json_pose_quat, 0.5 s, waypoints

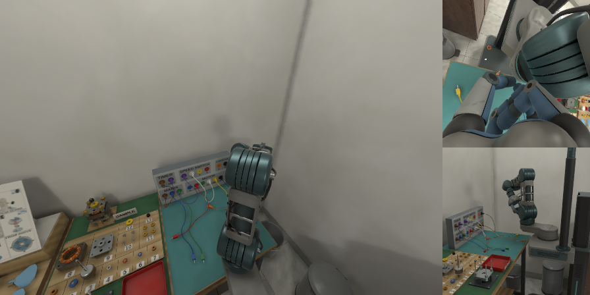R 295 -82 241, -53 25 -81, 42 91 0, 0, tips 0 -14 156, -23 0 94, 0 5 155, 17 0 122. Base. Camera 22 126 761, 79 -35 -51, -41 -91 0
{"arm": {"position": [0.295, -0.082, 0.241], "rotation": [0.303, -0.202, -0.929, -0.068], "gripper": 0.000, "thumb": [0.000, -0.014, 0.156], "index": [-0.023, 0.000, 0.094], "middle": [0.000, 0.005, 0.155], "ring": [0.017, 0.000, 0.122]}, "base": [0.000, 0.000, 0.000]}

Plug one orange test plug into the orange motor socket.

{"arm": {"position": [0.292, -0.087, 0.257], "rotation": [0.302, -0.216, -0.926, -0.070], "gripper": 0.004, "thumb": [0.000, -0.016, 0.158], "index": [-0.024, 0.000, 0.099], "middle": [0.000, 0.007, 0.156], "ring": [0.024, 0.000, 0.108]}}
